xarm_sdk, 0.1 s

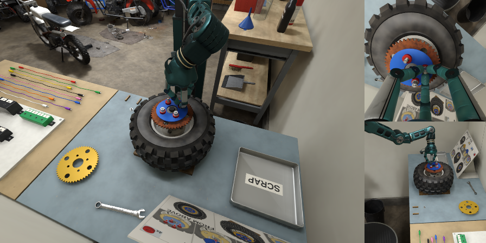R 588 84 218, 0 0 -100, 8 100 0, 8, tips 0 -12 152, 11 6 152, -11 6 152. Base. Camera 995 174 615, -63 -13 -77, -22 98 1
arm.set_servo_cartesian([587.8, 83.8, 218.1, 179.9, -0.3, 175.7])
arm.set_gripper_position(45)
arm.move_thumb(0.0, -12.1, 151.8)
arm.move_index(10.5, 6.1, 151.7)
arm.move_middle(-10.6, 6.1, 151.8)
base.move(0.0, 0.0, 0.0)

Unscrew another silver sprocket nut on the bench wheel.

arm.set_servo_cartesian([587.1, 84.2, 218.1, 180.0, -0.3, 203.1])
arm.set_gripper_position(0)
arm.move_thumb(0.0, 1.9, 144.4)
arm.move_index(-7.4, -3.4, 140.3)
arm.move_middle(8.3, -4.3, 140.4)
base.move(-0.1, 0.0, 0.0)
